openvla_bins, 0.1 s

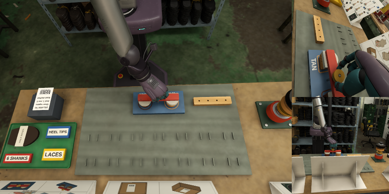R 54 -8 731, 7 38 92, 78 56 -29, 15, tips 9 26 124, 20 67 126, 7 45 62, -10 43 56, -22 42 51. Base. Camera 1634, -7 -39 -92

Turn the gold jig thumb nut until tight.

128 128 128 127 133 141 1 128 128 128 128 128 128 128 128 128 128 128 128 128 128 128 128 128 128
